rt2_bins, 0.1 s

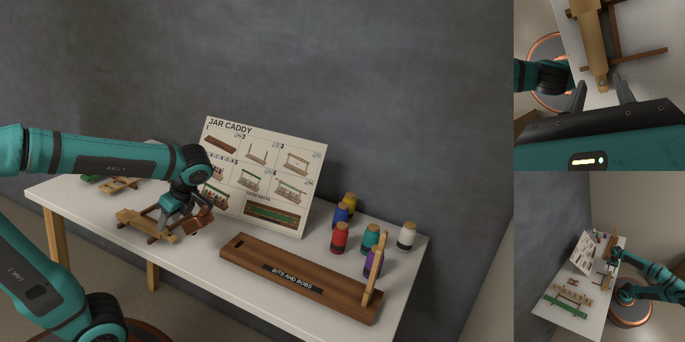R 291 -36 69, 0 38 -93, 100 1 0, 48. Camera -428 -718 735, 78 45 -44, 54 -84 10

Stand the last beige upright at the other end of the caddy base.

0 128 128 125 128 128 128 143
